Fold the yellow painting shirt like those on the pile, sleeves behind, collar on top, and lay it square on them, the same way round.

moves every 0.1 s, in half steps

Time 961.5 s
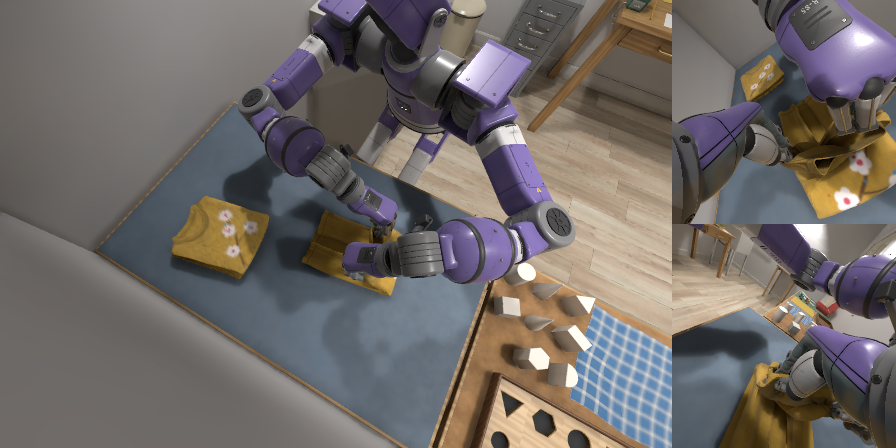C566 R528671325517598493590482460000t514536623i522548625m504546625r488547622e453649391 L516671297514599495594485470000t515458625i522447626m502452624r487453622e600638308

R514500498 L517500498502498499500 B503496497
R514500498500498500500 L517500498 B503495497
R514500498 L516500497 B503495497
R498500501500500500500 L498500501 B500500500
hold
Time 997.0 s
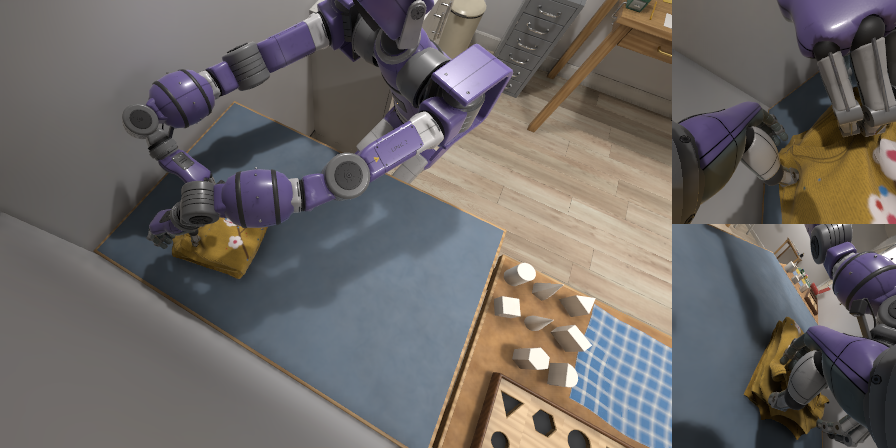C566 R413681346497594466591489460048t515515624i521578625m504579625r487579622e442640420 L405681316492597479598504479047t515484625i521422625m504421625r487421622e503638336

hold
Lt500498500
R498498501 L500498500
R500494503 L498494501
R498488504 L497488503500502500500
R498484504 L497482505t500499499
R500476506 L497478505t500501499
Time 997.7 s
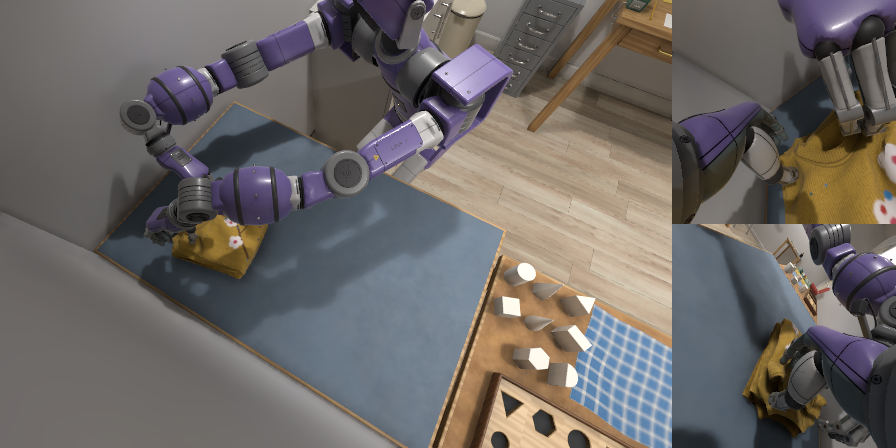C566 R412679347497594466591489460048t515515624i521578625m504579625r487579622e441640421 L404678317492597479597504478046t515482624i521422625m504421625r487421622e503637337

R501474507 L498476504t500502500
R502472509 L501472504
R504472507 L504472505
R507472505 L504472505
R505474503 L505474503
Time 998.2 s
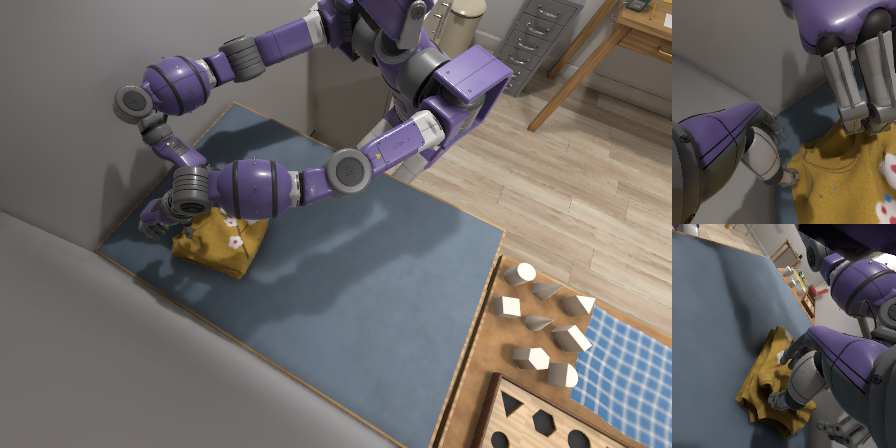C566 R413671349496594466591489460048t515515624i521578625m504579625r487579622e439639424 L405671318492597479597504478048t515484624i521422625m504421625r487421622e503634336

R507474505 L505474503
R507474505 L507474502
R508474506 L508472503
R510476505 L508474503
R508478503 L508478501
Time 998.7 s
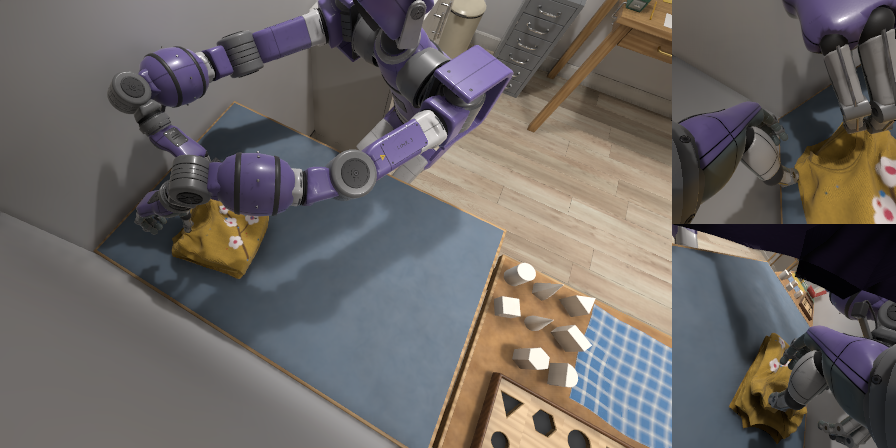C566 R415664350496594466591489460048t515515624i521578625m504579625r487579622e438638427 L407664319492597479597504478048t515484624i521422625m504421625r487421622e505632333

R507480502 L508482501
R507486502 L506488500
R506492500 L504492502
L503496500
hold
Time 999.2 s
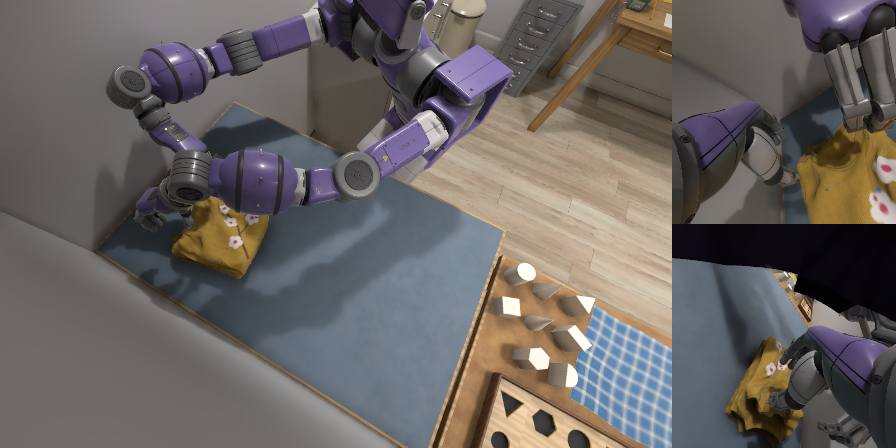C566 R417662351497594466591489460048t515515624i521578625m504579625r487579622e437637428 L408661319492597479597504478048t515484624i521422625m504421625r487421622e506631331

R500500500
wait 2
Lt516494501i501489500m500496501
Lt542472493i502467495m500479502r500489501
Lt552450477i504453485m500456498r498467497
Lt535435460i505451474m500439482r496449487
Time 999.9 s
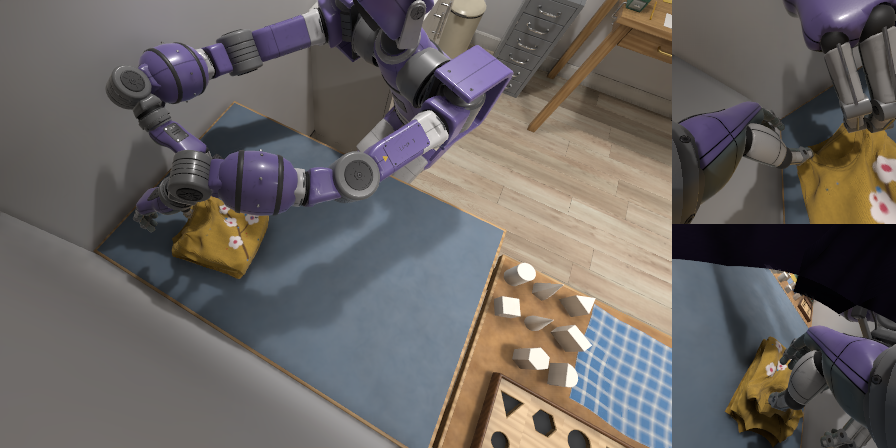C566 R417662351497594466591489460048t515515624i521578625m504579625r487579622e437637428 L408661319492597479597504478051t557460618i523390621m504398628r487407623e506631331

Lt503438455m501454480r496455482
Lt486459471m501477485r497468478
Lt488481487i500494494m501490491
Lt493494497m500493493
Ri500501500 Lt495498500i500498498
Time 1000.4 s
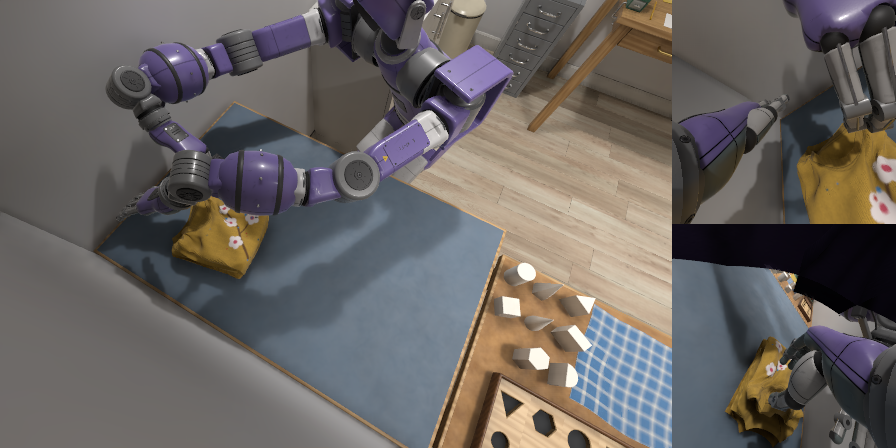C566 R417662351497594466591489460048t515515624i521578625m504579625r487579622e437637428 L408661319492597479597504478029t560398575i527358598m505350606r482356598e506631331

Rt515506501i500511500m500504501r500501500 Lt497498500
Rt542528493i502533495m500523503r500512501 Lt498499500
Rt552550477i504547485m500546497r498534497
Rt536565460i505549474m501561481r497551486 Lt501500500
Rt503562455r497544482
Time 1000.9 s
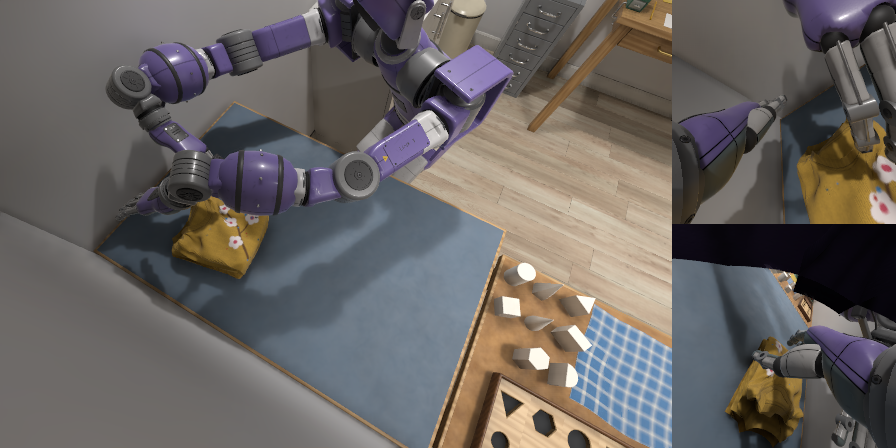C566 R417662351497594466591489460049t571562604i525627612m504626622r485613619e437637428 L408661319492597479597504478030t556396574i527357597m504347602r482356597e506631331

Rt485541471m501521486r497532478
Rt489518486i501506494m500510491 Lt499500500
Rt494506496m500507493 Lt498499500
Rt496503498
R499500498500502497500 L504500499501498502500t499500500
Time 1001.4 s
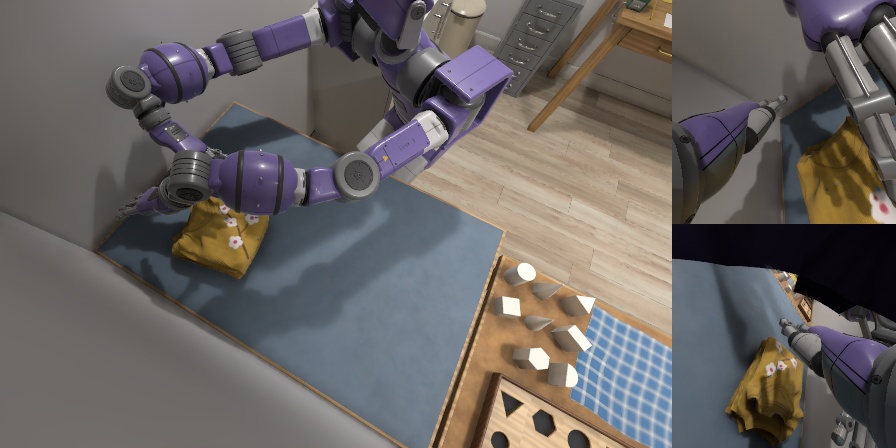C566 R417662351497594466591489460030t559603574i527644597m504653603r482645597e437637428 L408661319492597479597504478029t556396574i527357597m504347602r482356597e506631331

R496500498502506496500t497501501 L510500499501496504500
R495500497503510492500t499500501 L521502497504490507500t499500500
R493502495504514489500 L533502498507484508500e547522454
R492504494504520486500 L540504497506480510500e554522450
R492506494502524485500 L543506500508478512500e556526454
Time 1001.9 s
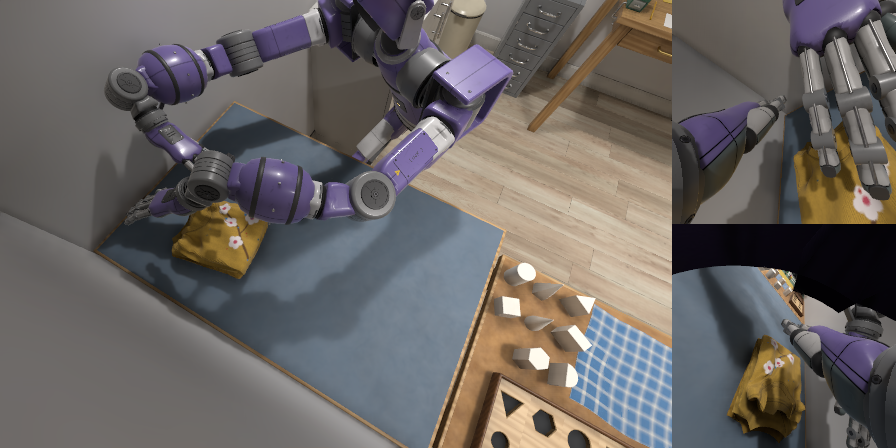C566 R415662350501595468585482450029t556604574i527644597m504653602r482645597e438637427 L414662319487597481599511489029t555396574i527357597m504347602r482356597e516636321

R490508495504524483500 L545508500508476512500e552524460
R491510492502524485500 L543508500508476512500t501500500
R492510491501524486500 L540510500508474512500
R492510491500526484500 L540510500509474511500
R492510491498526486500e494516524 L537512502508474509500
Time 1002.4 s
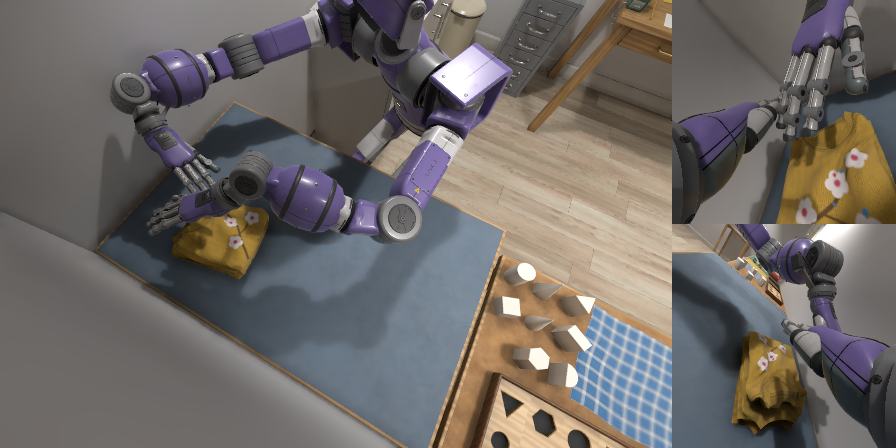C566 R413665348508595470568472432029t556604574i527644597m504653602r486644598e437641429 L425663319480597484596523514028t554395574i527357597m504347602r482356597e529643313

R491510489498528489500e494518527 L534514505505474509500
R492510488496530490500 L530516511504474510500
R494510487495530488500r495504496 L529518509502474509500
R495510486494530490500 L526522509501474507500
R498510483493528492500r493504495 L524524509500474506500t507504502
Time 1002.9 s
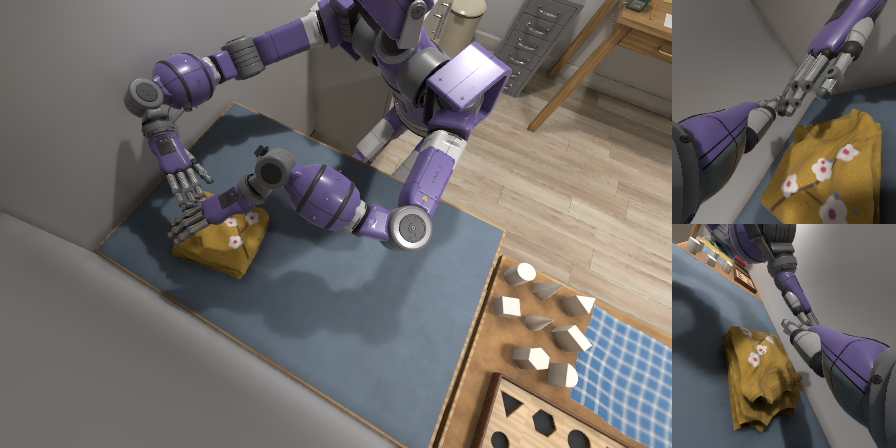C566 R412668345509593465546465418028t556604574i527644597m509651605r483645597e436648436 L433667320474595482587531539027t550393573i527357597m504347602r482356597e535649311

R500516482493530492500m496503497r498500499 L522524510498474507500t508504502
R503518479495530491500m496505495r501499500 L522524510498474507500t510505502
R506520479495528491500i499501499m498503497 L521526508495474507500t508504502
R508518479495528494500i498504495m499500500r501500501 L519528507494474505500t507504502
R510522481495528494500i499501498 L517528507495472507500t501501501
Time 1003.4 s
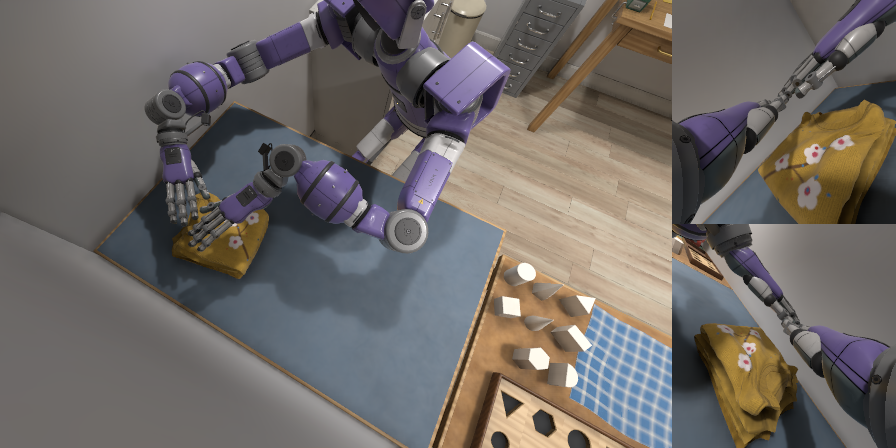C566 R413673339505591459521459411030t556604574i527643597m504654601r482645597e437655442 L439672321472592474572538559032t560398575i527357597m504347602r482356597e535655313

R511526479495528494500i500500499m501499501 L515526508495472507500t497498499e483518514
R511526477495526497500e503516516 L512526508494472505500t496497499e480516517
R513524475493526498500r500500499 L509526508494472505500e476516521
R514522477495524497500 L508526509494474505500t498499500e477520523
R513522481496520498500r500500499 L507520508494480505500
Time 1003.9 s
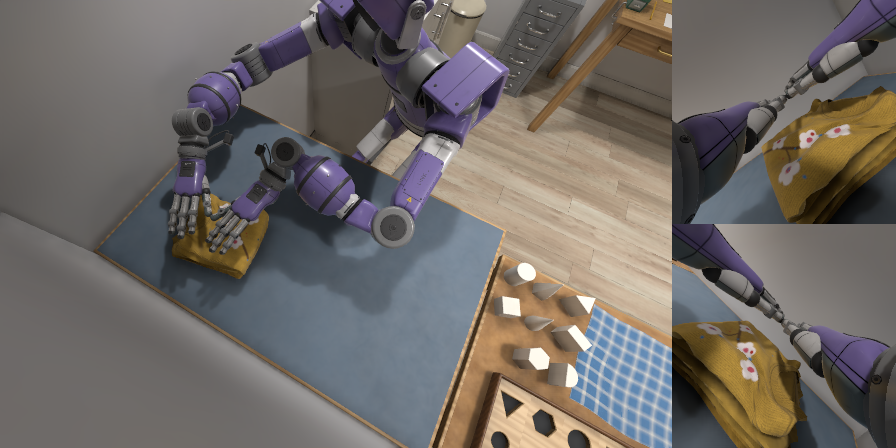C566 R416679333498589455497455411029t556604574i527643597m505653602r482645597e438660445 L442679323474589463552545573029t556396574i527357597m504347602r482356597e531661318

R510514484497514500500 L504516505497486503500
R506508492497508500500 L501510504497490500500t501500500
R503504497
Lt501500500
L502500499t499500500
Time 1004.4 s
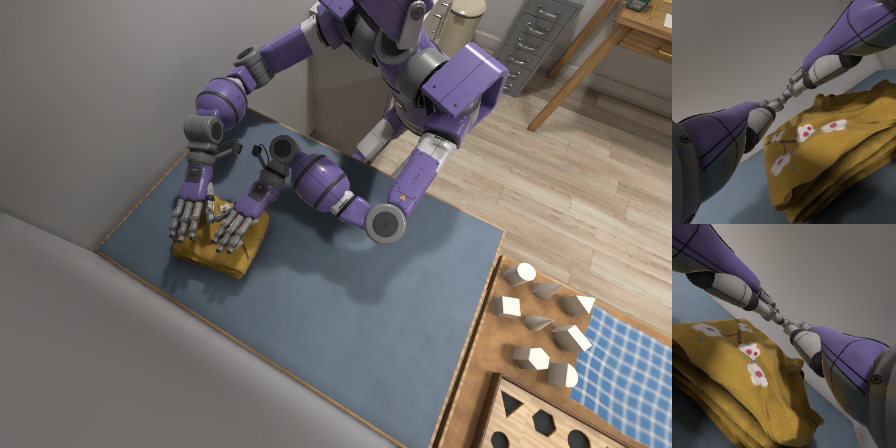C566 R417681331495588453490453412029t555604574i527643597m505653602r482645597e439662445 L443681324476588459545547576030t557396574i527357597m504347602r482356597e528663321

hold
hold
R499502498 L499504498
R499506498 L500506497
R497510497501502502500 L502512496500498500500
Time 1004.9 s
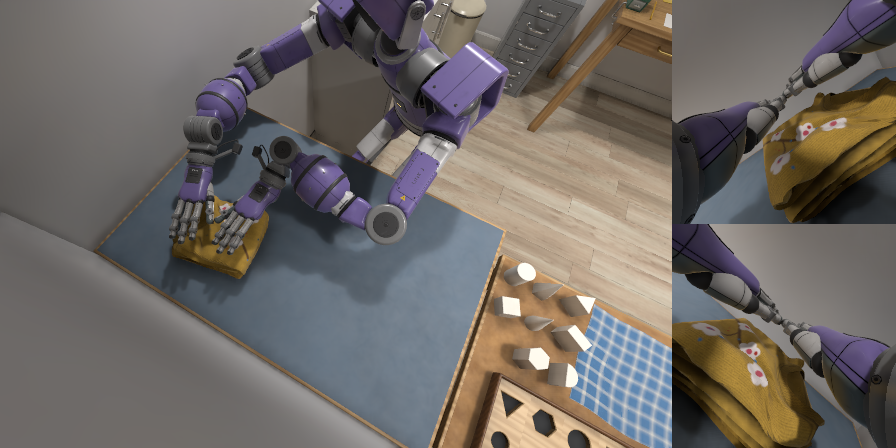C566 R417682331495588453490453412029t555604574i527643597m505653602r482645597e439662445 L443682324476588459545547576030t556396574i527357597m504347602r482356597e528663321

R497514497 L503516497501496502500
R496518495500502500500 L503520497
R496522495 L503524495500496500500
R496524495500502500500 L503526495
R495526497 L502526496500498500500
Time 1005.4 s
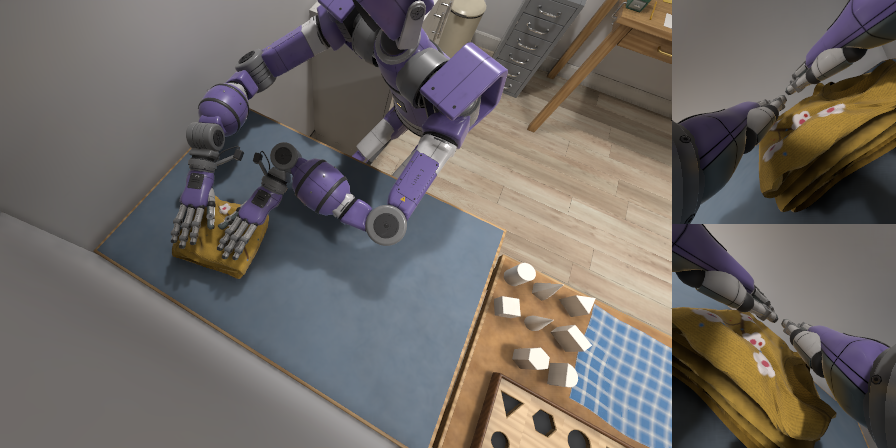C566 R416687329494588454489453412029t555604574i527643597m505653602r482645597e441664444 L444688322477588459542547577030t556396574i527357597m504347602r482356597e530666322

R493524495500502500500 L502524496
R492524497 L503526497
R492524499500502500500 L502524499
R489522502 L499520498e503500500
R487520503501502502500 L500516500
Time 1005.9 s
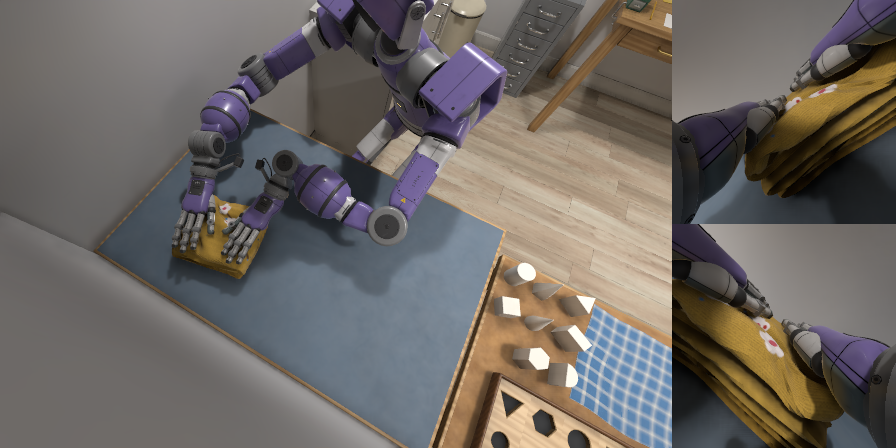C566 R414693329493588454488453412029t555604574i527643597m505653602r482645597e442666442 L444694322477588459542547577030t556396574i527357597m504347602r482356597e531668322

R489516502 L502512499
R491512502500502500500 L502510499
R496506501 L500506500
L500504500
hold
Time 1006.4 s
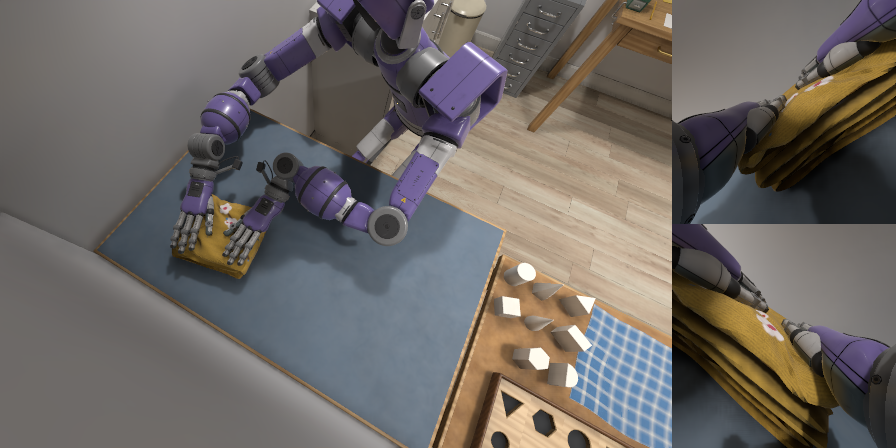C566 R412696329493588454487453413029t555604574i527643597m505653602r482645597e443667442 L444696322477588459542547577030t556396574i527357597m504347602r482355597e531669323

Lt500499500
hold
hold
R500502500
R500506500 L500504500
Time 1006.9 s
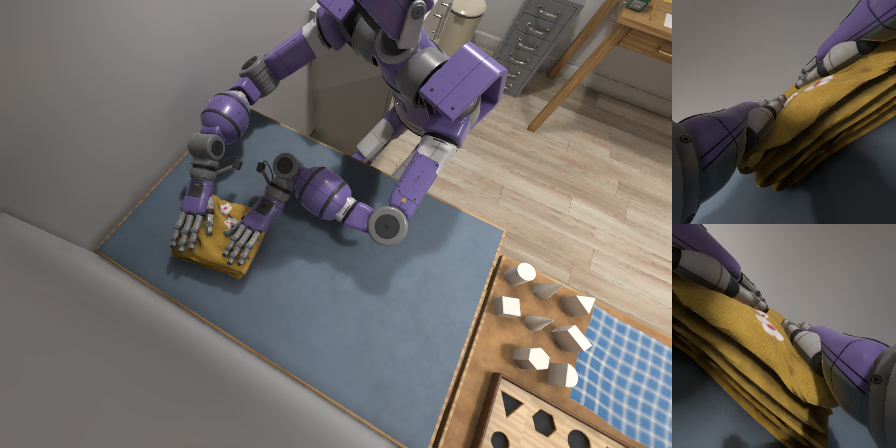C566 R412696329492588454487453413029t555604574i527643597m505653602r482645597e443667442 L444696322477588459542547577029t556396574i527357597m504347602r482355597e532669323

R500510500 L500508500
R498512501 L500510500
R498512501 L500508500
R500510500 L500508500
R500510500r500500501 L500508500
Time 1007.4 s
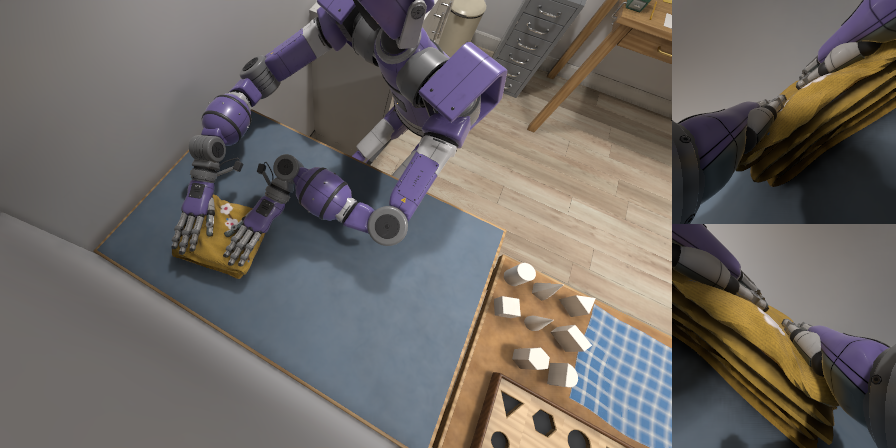C566 R412698329492588454487453413029t556604574i527643596m505653602r482645597e443668442 L444698322477588459542547577029t556396574i527356597m504347602r482355597e532670323

R500512500 L500508500t499500501
R500512500m499500500 L500508500
R500512500 L500510500
R500512500i500500501
R500514500t500500501 L499510498t501501501r500500501
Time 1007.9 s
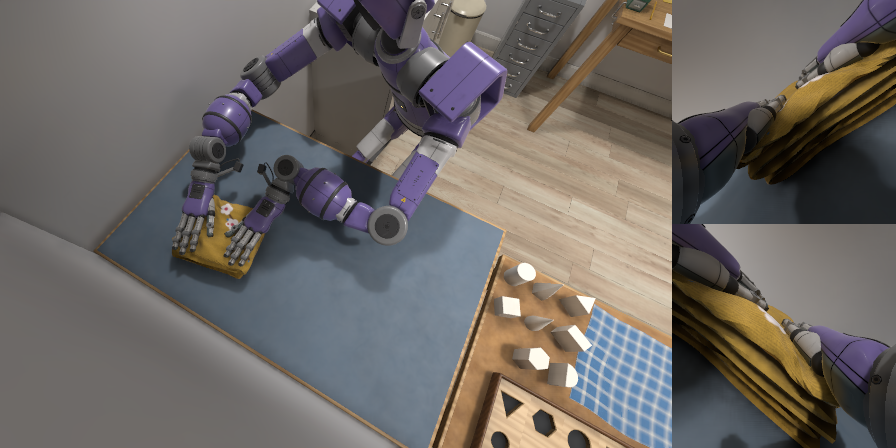C566 R412699329493588454487453413030t556604574i527644596m504654602r482645598e443668442 L444699322477588458542548577029t555396574i527356597m504346601r482355597e532670323

L500512497
R500514500 L502512499i500501500
R498516501t500499501i500499501 Lm500501501
hold
Rt500500501i500499501 L500514500
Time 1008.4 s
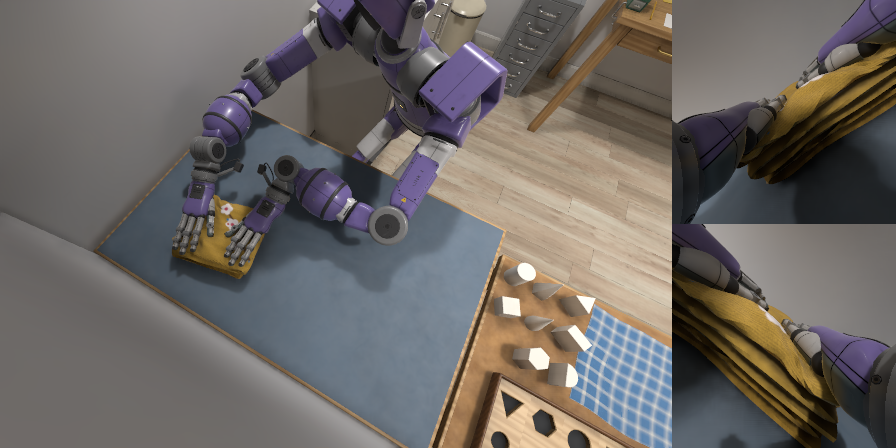C566 R412699329493588453486453413030t556604574i527644597m504654602r482645598e443668442 L444699322476588459542548577029t556396574i527357596m504346601r482355597e532670323

R500516500i500499501 Lm500501502
Rm500499500 Lt500501501
Rt500499501
Rt500500501i500499501 Lt500501501i500500501
Lr500501501
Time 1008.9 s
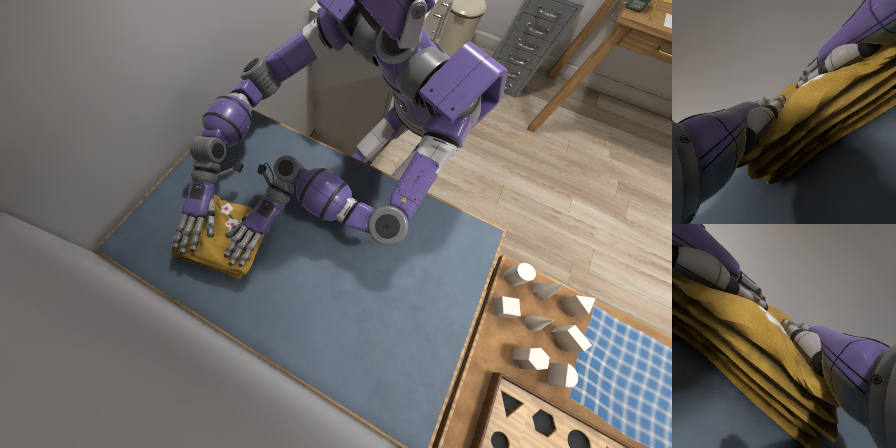C566 R412699329493588454486453413029t556604574i527644597m504653602r482645598e443668442 L444699322476588459542548577030t555396574i527356596m505346602r482355597e532670323

Rt499500501m500501500
Rt499500501
Lr500501501
R498514501i500499501 L500510500t502501501
R498508501t500499501 L500506500m499502501
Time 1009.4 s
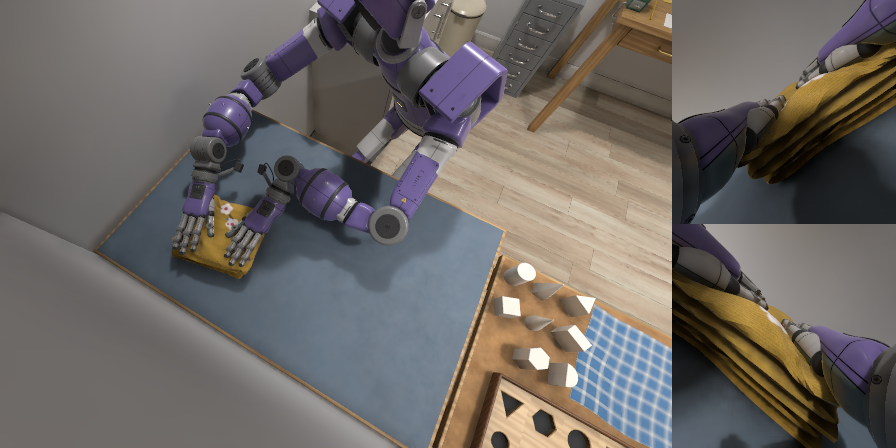C566 R412699329493588453486453413030t556604574i527643597m504654601r482645598e443668442 L444699322476588459542548577030t555396574i527356597m505346602r482355597e532670323

R498502501t501499501 L499500498
R498492501t499500501m501499501 L500492500499500496500i501501501
R500480500 L502480499
R500470500 L502470499500500497500t500501501i501500500
R498462501 L502464499i499499499m500499500r500500499
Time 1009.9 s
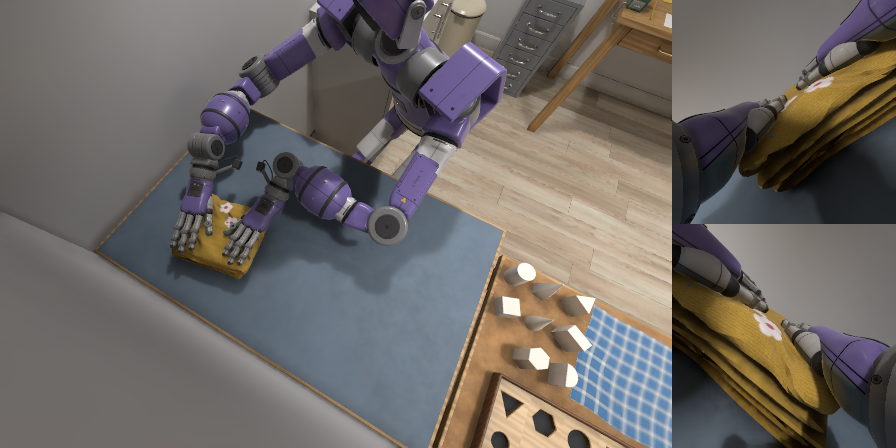C566 R412696330493589454487454412029t556603575i527643597m505653602r482645598e442667442 L445696322478588459543547577029t556397575i527357598m504348603r482356598e531669323

R498460501t500501499i500501499m499500499 L500462500t499499500m501499499r500499499
R500460503t501500499 L501462502
R501460504t499501499 L503460503e491480492
R500460506m500501500 L507460505e491478492
R499462508t499500500 L508462506
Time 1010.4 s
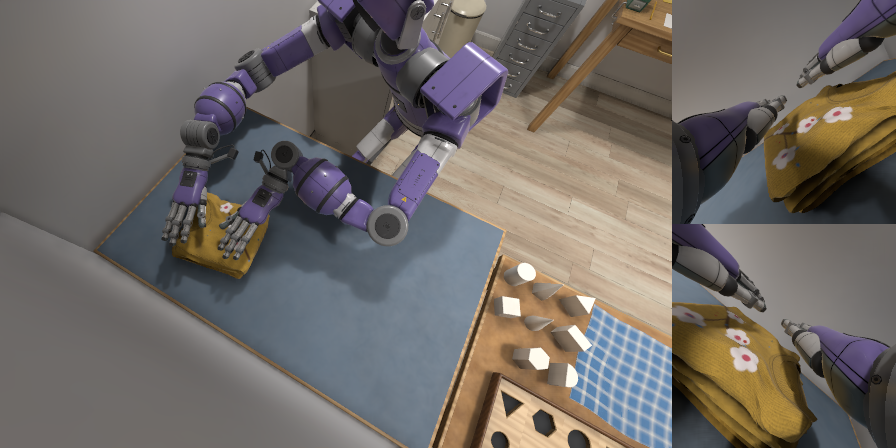C566 R412684331492589454487454412029t555604574i527644597m504653601r482645598e440663444 L445684322478588459543547577030t555396575i526356597m505347602r482355597e530664321

R499462508t501500500 L507464508
R501468510 L505468506
R501474507t501500500 L505472506
R500482506 L504480505
R500488503500498500500 L503488503
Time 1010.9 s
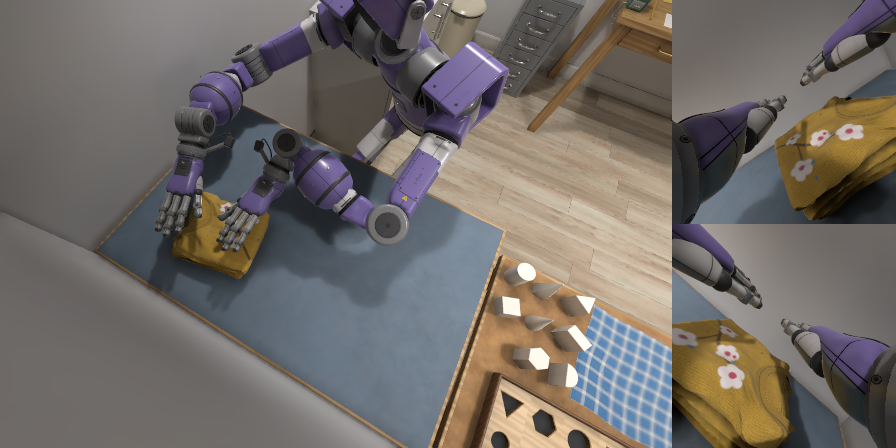C566 R412676333492588454487453413030t556604574i527644597m504654602r482645598e438660445 L447676324478588459543547577030t555396575i526356597m505347602r482355597e528662320

R500492503 L503494503
Rt501500500 L501496502
hold
Rt499500500
Rt497501500
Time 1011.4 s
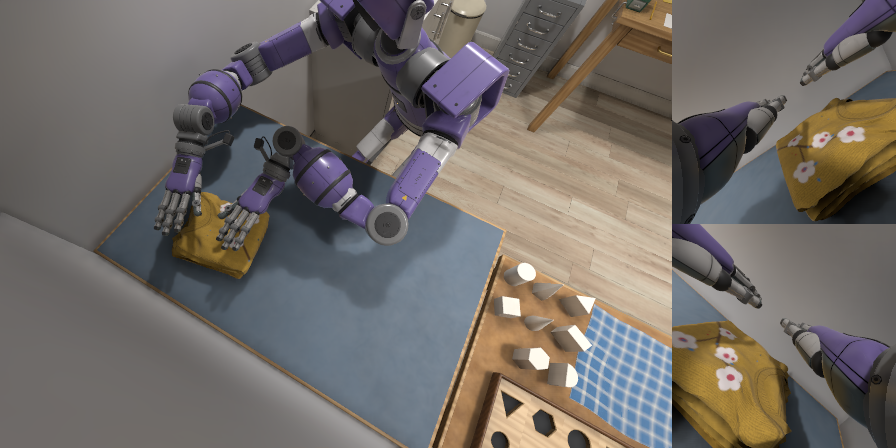C566 R412675333493588454487453412030t557603574i527644597m504654602r482645598e438659446 L447675324478589459543547577030t555396575i526356597m505347602r482355597e528661320

R500500500t496501500
R503498500t499500500 L504498499
R508494501502502499500 L513494497502500499500
R514488501504504499500 L523488493503502497500
R521482503504506499500 L533484489504504499500
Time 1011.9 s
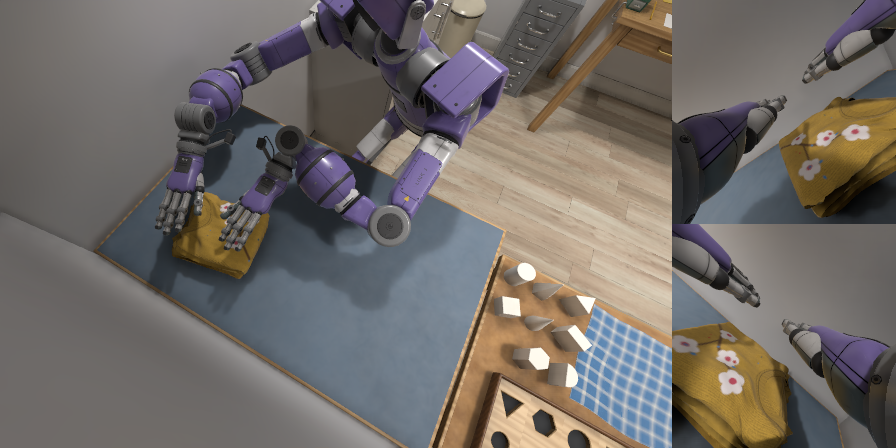C566 R413674333493589455486455412030t555604574i527644597m504654602r482645598e438659446 L450674324479589460544545578030t555396575i526356597m505347602r482355597e530661319

R530476503504508499500 L546478486506506498500e542486469
R537474502507508499500e494486502 L555472484506508498500
R544470502509508498500 L564468479506508495500
R547468502509508498500 L568468478506508495500
R549468502509508498500 L572468477509510495500
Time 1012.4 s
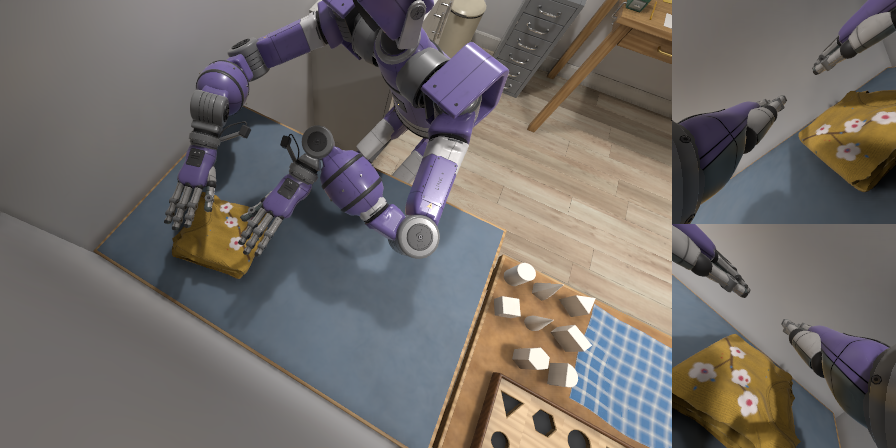C566 R422668334491591461479460411030t555604574i527644597m504654602r482645598e437656445 L463667320479591465550541577030t555396575i526356597m505347602r482355597e544657310

R551468503509508498500 L572470477509510495500
R552468502509510498500 L573472474508508493500
R552472502509510498500 L570474476508508493500e582468479
R555472499509508495500 L573474474509508495500
R558472500509508495500 L574474472509508495500
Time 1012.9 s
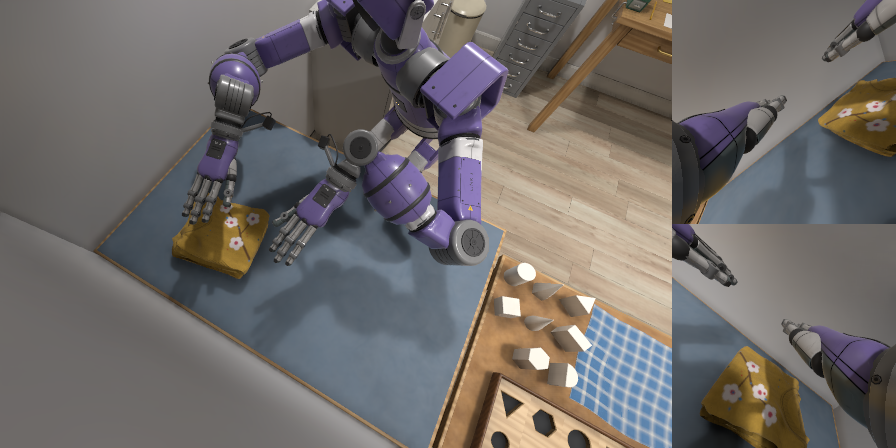C566 R437659335490595469470468410030t555604574i527644597m504654602r482645598e437652440 L485659313480595475559532574030t555396575i526356597m505347602r482355597e567650305

R558474500510508496500 L573478474508508493500
R558474500510508496500 L573478474508508493500
R558474500510508496500 L570478474508508493500
R562474499510506496500 L573478471508508493500
R562476499510506496500e510468457 L574480472508508493500
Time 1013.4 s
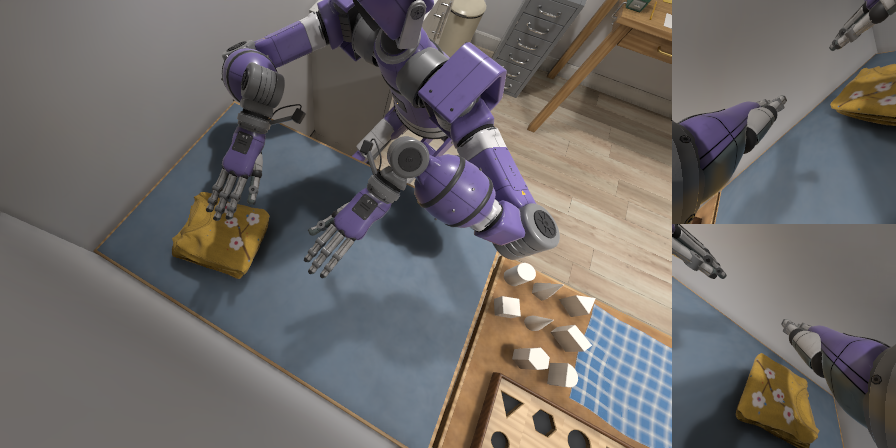C566 R453652336491597478462477411030t555604574i527644597m504654602r482645598e439646429 L505653307484597483566523571030t555396575i526356597m505347602r482355597e596637308

R562478499509508498500 L573480474508506493500
R560480498507508496500 L565480475506506495500e595414563
R557482498507506496500e512464463 L560484477506506495500
R546484497507504496500e506452476 L549488481505504496500
R536488498506502498500e504454483 L538492483505504496500
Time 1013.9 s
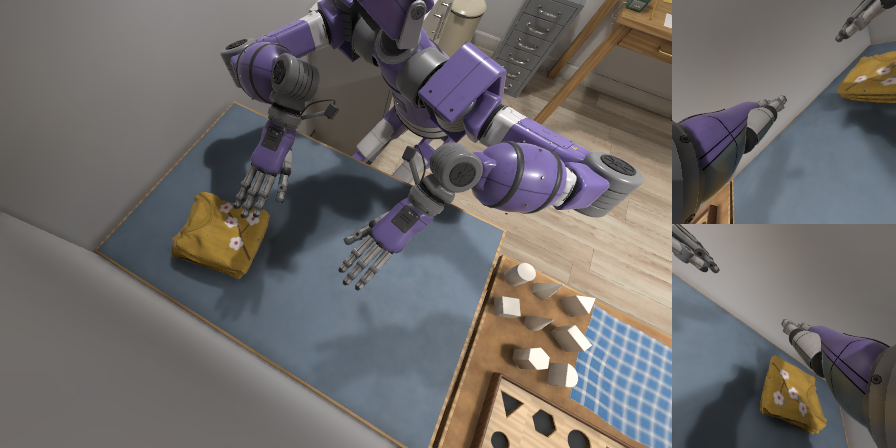C566 R468647336493599486456484412030t555604574i527644597m504654602r482645598e442636419 L522649301489599489571516568030t555396575i526356597m505347602r482355597e620616323

R523494499503502497500e500466494 L525496489
R513496499e500478497 L515498492
Re500488500
L503500500
R500500500
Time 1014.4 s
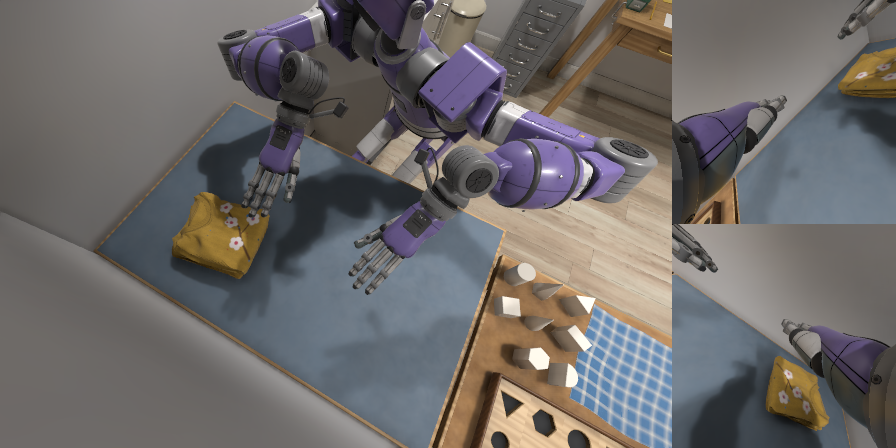C566 R472646336494599487455486412030t555604574i527644597m504654602r482645598e442631418 L526648299490599490572514568030t555396575i526356597m505347602r482355597e623614328

hold
Lt501500500i500501501
Lt513510505i499506507m500503503r500501501
Lt523535522i497517517m499514513r501507507
Lt511565539i496525520m499531520r503516515
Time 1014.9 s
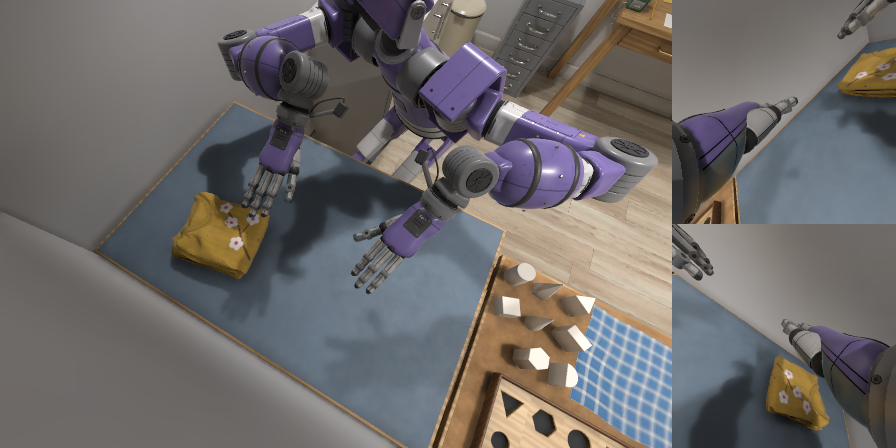C566 R472646336494599487455486412030t555604574i527644597m504654602r482645598e442631418 L526648299490599490572514568040t574416587i524367608m504356610r483359602e623613328

Lt475586544i496531520m499532517r504528519
Lt445581528m500531510r503522514
Lt450549511r502520509
Lt472528498r501512504
Lt490512497
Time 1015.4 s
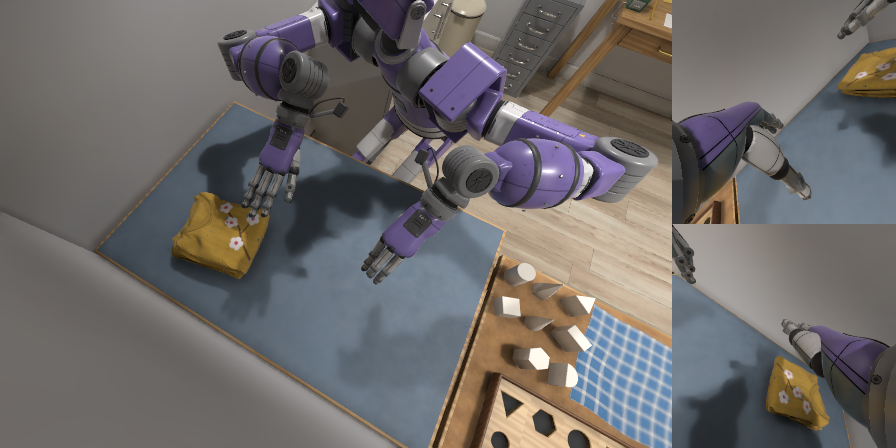C566 R472646336494599487455486412030t555604574i527644597m504654602r482645598e442631418 L526648299490599490572514568096t521509624i521394624m504393625r487392621e623613328

Ri500499501 Lt493506498
Rt513490506i499494507m500497503
Rt523464522i497487513m500489510r501494506
Rt512435540i496472522m500473519r503482515
Rt475415543i496471519m500462518r504475517
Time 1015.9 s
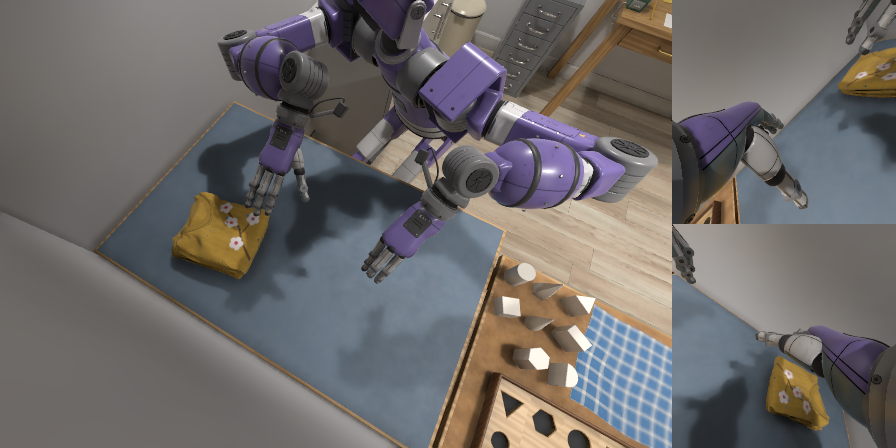C566 R472646336494599487455486412056t576558604i523623615m504634618r484633609e442631418 L526648299490599490572514568096t515512623i521394624m504393625r487393621e623613328

Rt445419528i497480512m500469512r504472516
Rt451448511i498488506m500482505r503480510
Rt473472498m500492501r502488505
Rt491489497
Rt492495498i500499500r500498500
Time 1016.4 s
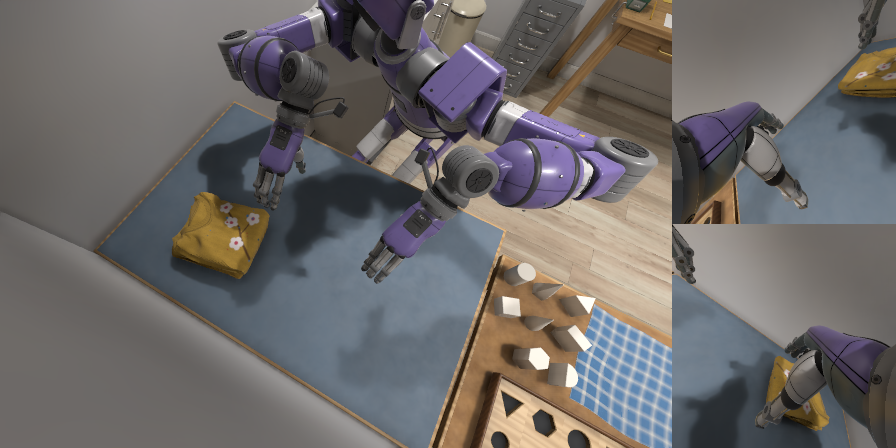C566 R472646336494599487455486412096t521488623i521606624m504607625r488607622e442631418 L526648299490599490572514568096t515512623i521394624m504393625r487393621e623614328

hold
hold
hold
hold
hold
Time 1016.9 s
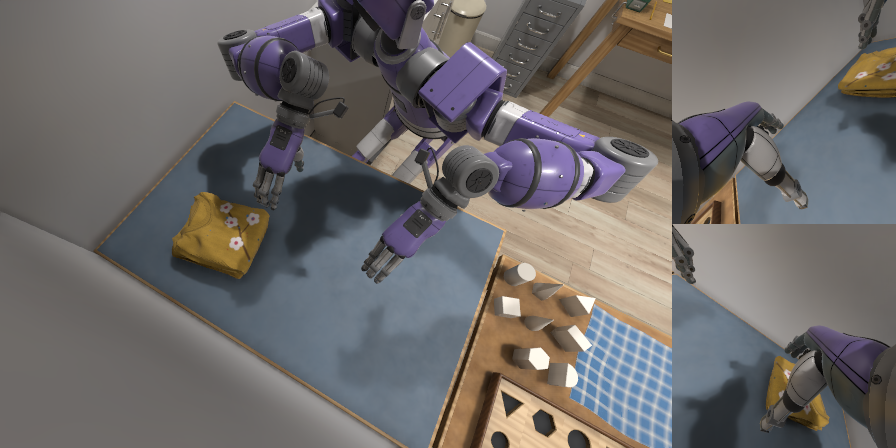C566 R472646336494599487455486412096t515488623i521605624m504607625r488607621e442631418 L526648299490599490572514568096t515512623i521394624m504393625r487393621e623613328

hold
hold
hold
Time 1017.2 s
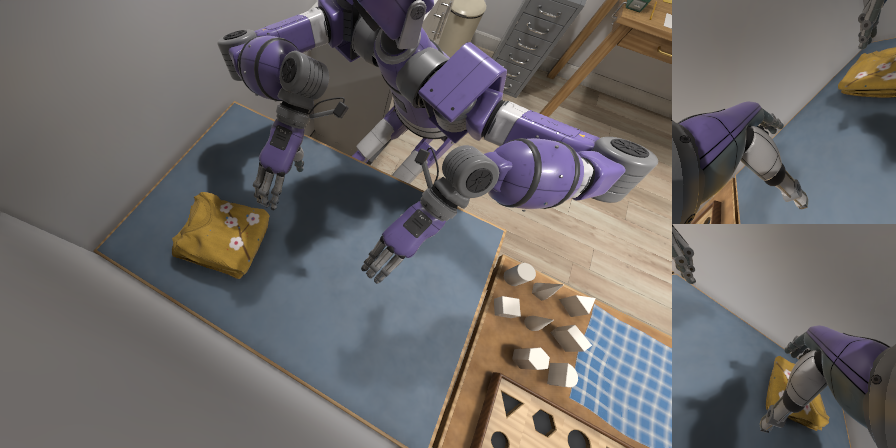C566 R472646336494599487455486412096t515488623i521605624m504607625r488607621e442631418 L526648299490599490572514568096t515512623i521394624m504393625r487393621e623613328

hold
hold
hold
hold
hold
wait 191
done
